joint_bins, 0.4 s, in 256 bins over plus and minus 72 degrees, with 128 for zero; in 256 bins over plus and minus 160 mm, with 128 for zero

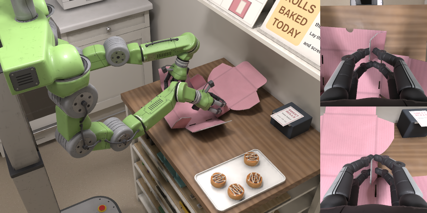R joints -14 -9 57 53 -1 -58 125, 702 -95 925, 81 -2 -59, -1 -100 1, 0, tips 18 -6 146, 18 7 145, -18 8 145, -18 -4 145. L joints -12 35 50 8 65 -149 -17, 553 83 925, -35 2 -94, 2 100 1, 0, tips 19 5 146, 18 -10 147, -18 -6 145, -18 3 145. Torso joints 713. Base. Camera -59 -1092 1973, 33 69 -65, 89 -45 -3

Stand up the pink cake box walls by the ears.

128 128 128 128 126 129 129 0 128 128 128 128 128 128 128 128 128 128 128 128 128 131 125 127 128 128 128 0 128 129 129 128 128 128 128 128 128 128 128 128 128 128 128 128
